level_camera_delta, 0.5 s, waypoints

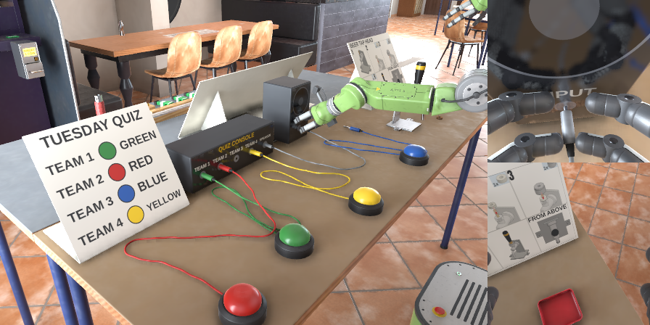R 892 190 1701, -29 71 65, 91 0 41, 126, tips 18 -74 147, 18 74 147, -18 74 147, -18 -74 147. L 207 489 1281, -52 63 58, 75 0 66, 22, tips 18 20 131, 18 -19 131, -18 -12 130, -18 14 131. Base. Camera 546, 0 44 90, 100 0 0

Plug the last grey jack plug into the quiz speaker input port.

R500500500 L508503493500500500496t500498500i500501500m500495501r500503499 B500500500
